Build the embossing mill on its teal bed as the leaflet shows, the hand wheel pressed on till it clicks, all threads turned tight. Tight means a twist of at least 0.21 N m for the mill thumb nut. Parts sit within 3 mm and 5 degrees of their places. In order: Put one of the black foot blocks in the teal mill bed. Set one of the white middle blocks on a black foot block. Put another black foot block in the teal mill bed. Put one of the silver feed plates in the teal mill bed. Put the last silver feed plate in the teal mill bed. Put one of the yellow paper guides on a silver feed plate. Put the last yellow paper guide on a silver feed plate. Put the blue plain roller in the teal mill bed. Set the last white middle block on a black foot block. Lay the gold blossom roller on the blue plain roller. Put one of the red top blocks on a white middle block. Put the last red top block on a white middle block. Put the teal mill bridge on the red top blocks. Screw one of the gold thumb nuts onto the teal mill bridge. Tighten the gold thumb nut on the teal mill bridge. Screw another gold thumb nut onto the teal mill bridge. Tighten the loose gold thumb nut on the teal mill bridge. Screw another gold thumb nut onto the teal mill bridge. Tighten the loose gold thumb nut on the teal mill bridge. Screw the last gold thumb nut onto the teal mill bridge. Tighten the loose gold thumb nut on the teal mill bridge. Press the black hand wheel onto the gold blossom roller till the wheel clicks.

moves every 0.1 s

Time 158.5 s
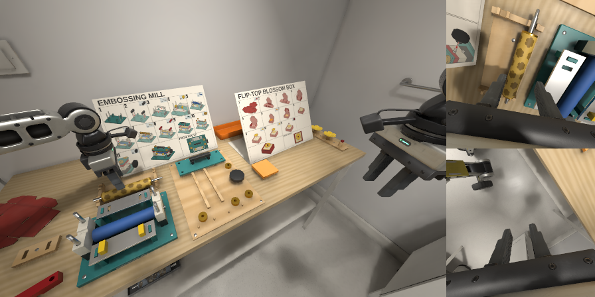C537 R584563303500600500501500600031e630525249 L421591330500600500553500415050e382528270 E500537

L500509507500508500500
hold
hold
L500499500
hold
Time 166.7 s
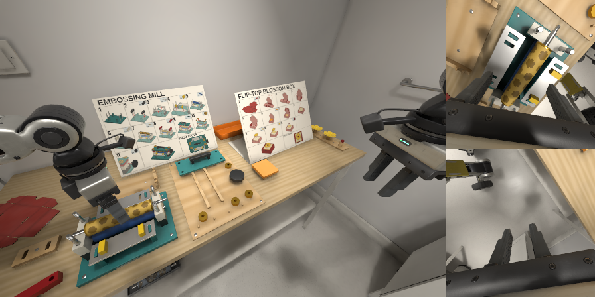C537 R584563303500600500501500600031e630525249 L437582303500600500574500433094e378527262 E500537

L500494503500483500500
L500494504500483500500
L500494504500483500500
L500494503500483500500
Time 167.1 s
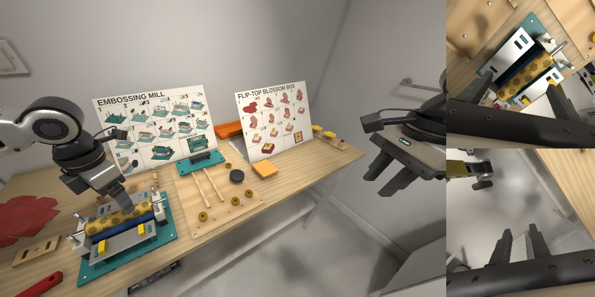C537 R584563303500600500501500600031e630525249 L437579305500600500589500454094e378526263 E500537

L500494503500482500500e501493501
L500494504500482500500e501495502
L500493504500483500500e501496502
L500494503500483500500
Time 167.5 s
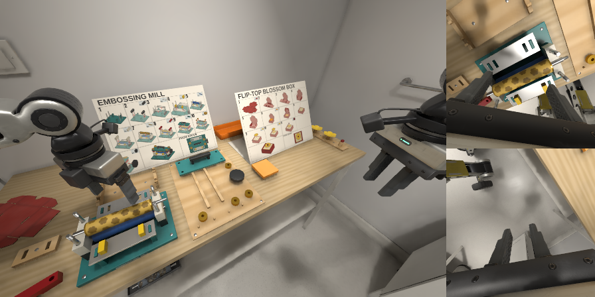C537 R584563303500600500501500600031e630525249 L437576306500600500598500479094e379525263 E500537

L500494504500483500500
L500494504500483500500
L499493504500483500500
L499493503500482500500
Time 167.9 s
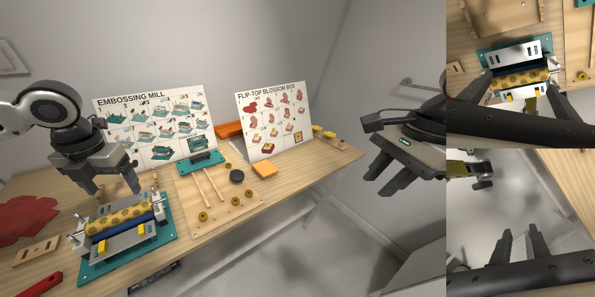C537 R584563303500600500500500600031e630525249 L437574308500600500600500505094e379524264 E500537

L500494503500483500500
L500497502500490500500
L500499501
hold
